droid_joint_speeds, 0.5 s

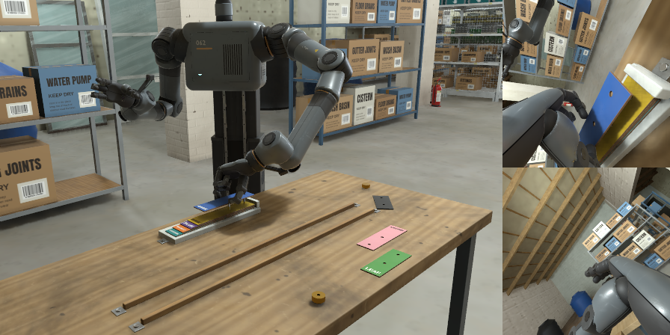R joints -33 14 2 132 -130 -7 -140, 473 -230 364, 86 51 6, 45 -81 36, 96, tips 17 -13 122, 29 106 123, 6 107 125, -18 107 121. L joints 58 56 -98 76 -10 38 16, 567 114 64, 48 -36 -80, 50 86 -8, 27, tips 17 -17 109, 27 -75 109, 6 -45 64, -14 -43 56. Torso joints 802. Base. Camera 1753 457 525, -94 -20 -28, -20 98 -2

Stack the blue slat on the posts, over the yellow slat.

[0.00, 0.00, 0.00, 0.00, 0.00, 0.00, 0.00, 0.00, 0.000, 0.000, 0.000, 0.000, 0.000, 0.000, 0.000, 0.000, 0.000, 0.000, 0.000, 0.000, -0.05, -0.06, 0.01, -0.07, 0.01, 0.00, -0.04, 0.88, 0.000, 0.000, 0.000, 0.000, 0.000, 0.000, 0.000, 0.000, 0.000, 0.000, 0.000, 0.000, 0.000, 0.000, 0.000, 0.000]
